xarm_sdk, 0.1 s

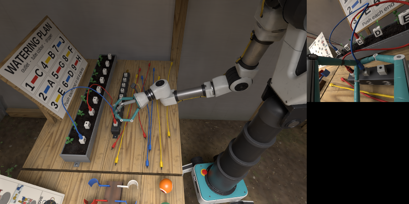R 620 -219 70, 92 30 -26, -10 -45 -89, 9, tips 0 -10 166, 13 8 169, -7 1 166. Base. Camera 473 331 786, -8 -65 -76, -99 11 1
arm.set_servo_cartesian([620.2, -218.8, 69.6, -106.2, -22.6, -65.5])
arm.set_gripper_position(42)
arm.move_thumb(0.0, -9.9, 166.2)
arm.move_index(12.8, 7.8, 168.8)
arm.move_middle(-7.2, 1.1, 166.4)
base.move(0.0, 0.0, 0.0)

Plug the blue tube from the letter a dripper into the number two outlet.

arm.set_servo_cartesian([613.9, -220.7, 65.2, -113.3, -24.8, -61.8])
arm.set_gripper_position(0)
arm.move_thumb(0.0, -6.6, 164.7)
arm.move_index(4.9, 2.9, 164.3)
arm.move_middle(-3.2, 1.5, 164.5)
base.move(-0.1, 0.0, 0.0)
